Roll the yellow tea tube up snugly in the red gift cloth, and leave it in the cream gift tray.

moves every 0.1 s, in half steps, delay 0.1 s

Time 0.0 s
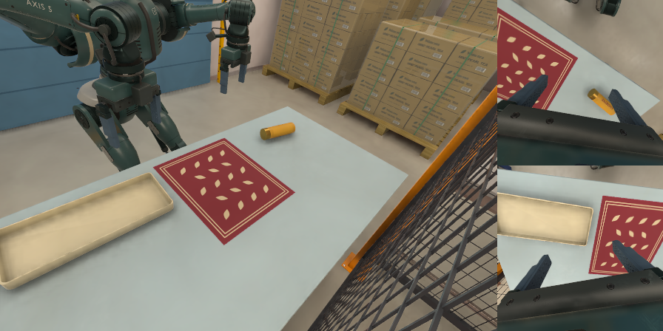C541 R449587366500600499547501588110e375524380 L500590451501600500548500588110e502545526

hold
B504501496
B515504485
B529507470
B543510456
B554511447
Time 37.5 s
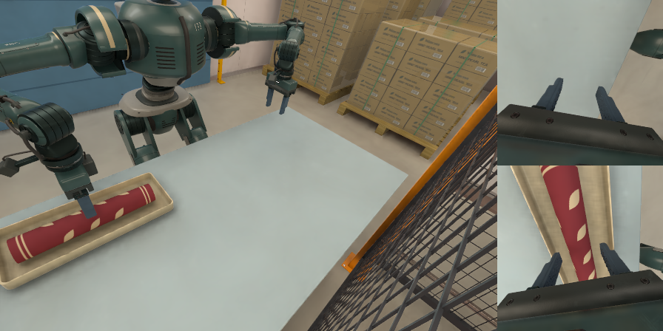C541 R421623343501600500435501576069e353567377 L543615468500600500431500573060e559560542

R487452516
R491470509
R497488505502498501500
R499496502
hold
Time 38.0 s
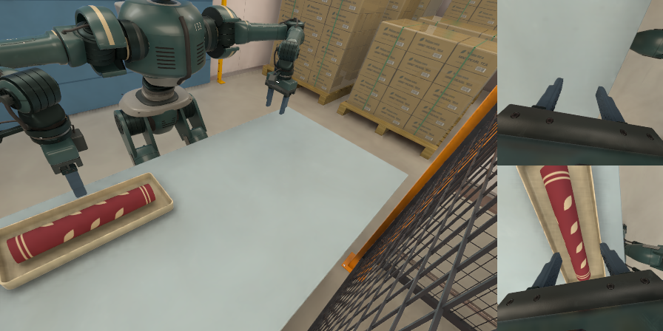C541 R418611346500600500435500576069e350565379 L543615468500600500431500573060e559560542

hold
hold
hold
hold
hold
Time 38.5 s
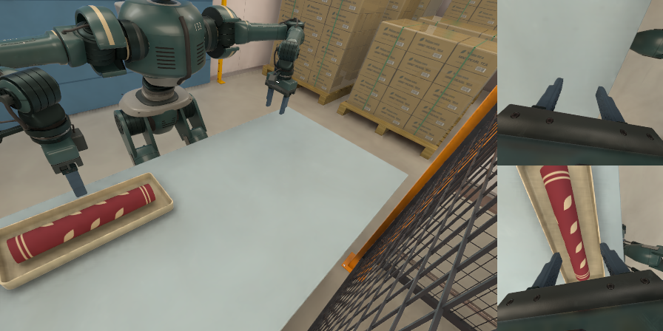C541 R418611347500600500435500576069e350565379 L543615468500600500431500573060e559560542

hold
hold
hold
hold
hold
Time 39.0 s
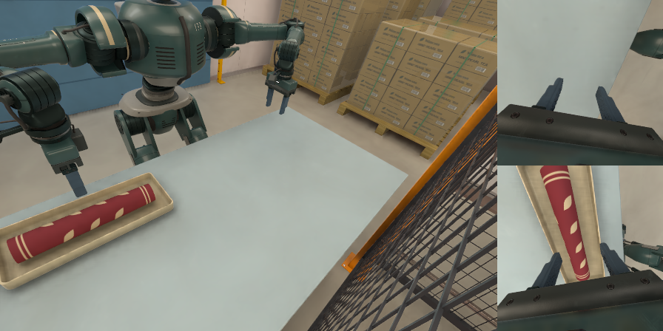C541 R418611347500600500435500576069e350565379 L543615468500600500431500573060e559560542

done
